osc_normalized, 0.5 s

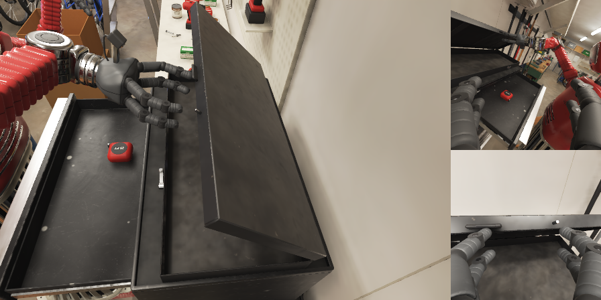R 589 -109 344, 95 -21 -23, -19 -98 11, 100, tips 19 -58 147, 18 58 146, -18 58 146, -18 -58 146. L 250 361 329, 34 -94 -10, -85 -35 39, 126, tips 18 74 147, 18 -74 147, -18 -74 147, -18 74 147. Camera 607 -525 684, 13 63 -77, 99 -11 7

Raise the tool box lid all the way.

[0.573, -0.002, 0.403, -0.030, -0.125, 0.020, -0.61, 0.000, 0.000, 0.000, 0.000, 0.000, 0.000, 0.000, 0.000, 0.000, 0.000, 0.000, 0.000, 0.000, 0.000, 0.000, 0.000, 0.000, 0.000, -1.00, 0.000, 0.000, 0.000, 0.000, 0.000, 0.000, 0.000, 0.000, 0.000, 0.000, 0.000, 0.000]
